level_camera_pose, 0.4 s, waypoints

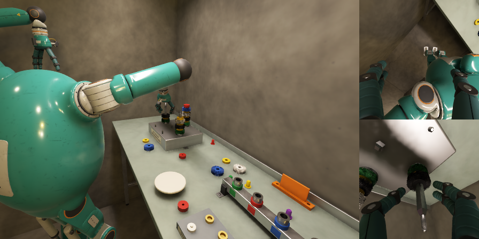R -82 333 1125, 7 91 40, -95 -6 31, 56, tips 0 -37 145, 12 36 147, -12 36 147. L -673 62 927, 0 100 0, 94 0 -35, 126, tips 0 75 145, 12 -74 147, -12 -74 147. Base. Camera 489, 1 33 94, 100 -3 0
R479583531507591540405494531056t500500500i500500500m500500500 L332515482500600500594500465126t500500500i500500500m500500500 B500500500

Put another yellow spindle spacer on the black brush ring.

R483561528507594535406495533043t500505499i500495499m500495499 L332516482
